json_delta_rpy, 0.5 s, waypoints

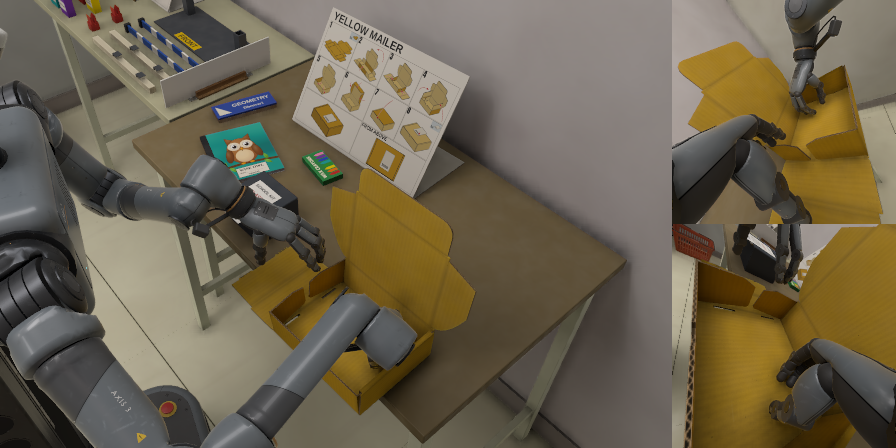R 551 -270 839, 2 -1 -100, 45 89 0, 28, tips 17 24 123, 25 67 124, 6 70 124, -15 71 121. L 465 -59 907, 18 -12 -98, -78 58 -22, 96, tips 16 12 122, 29 -105 124, 6 -106 124, -18 -104 121. Base. Camera 231 -826 1833, 28 64 -72, 92 -40 0

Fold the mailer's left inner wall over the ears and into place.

{"right": {"position": {"x": -1.2, "y": -2.2, "z": -16.0}, "rotation": {"roll": 0.1, "pitch": 0.5, "yaw": 0.1}, "grip": 0.30, "thumb": {"thumb_x": 0.0, "thumb_y": -0.3, "thumb_z": 0.5}, "index": {"index_x": 0.1, "index_y": 2.7, "index_z": 0.8}, "middle": {"middle_x": 0.0, "middle_y": 0.1, "middle_z": 0.0}, "ring": {"ring_x": -0.4, "ring_y": 0.4, "ring_z": 0.0}}, "left": {"position": {"x": -61.9, "y": 49.9, "z": -26.4}, "rotation": {"roll": -7.6, "pitch": -9.4, "yaw": -14.8}, "grip": 0.55, "thumb": {"thumb_x": 0.1, "thumb_y": -25.4, "thumb_z": 1.1}, "index": {"index_x": -2.2, "index_y": 24.6, "index_z": 0.9}, "middle": {"middle_x": 0.0, "middle_y": 24.7, "middle_z": 0.0}, "ring": {"ring_x": 2.1, "ring_y": 22.6, "ring_z": 0.0}}, "base": {"forward": -0.1, "left": 0.0, "turn_left": 0.0}}
